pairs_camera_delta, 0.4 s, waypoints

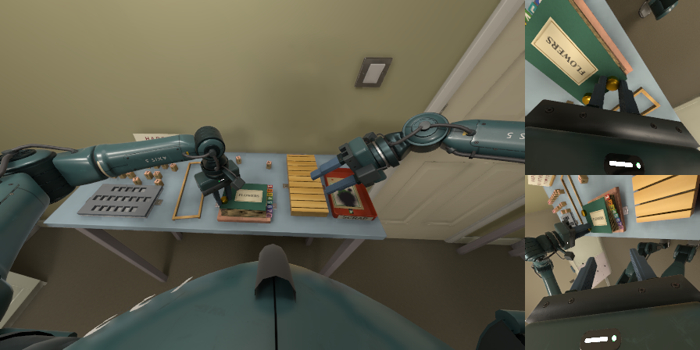R 153 18 437, -72 46 53, 69 54 48, 60. L -121 74 548, 0 70 71, -82 41 -41, 23. Base. Head 3 46. Camera 1371, 0 -70 -72

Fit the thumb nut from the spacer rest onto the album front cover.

R: position x=+0 y=+0 z=+0 | L: position x=+0 y=+0 z=+0 rotation rx=-0.4 ry=+36.6 rz=+37.5 grip=-4 | head pan=-0.1 tilt=+0.0
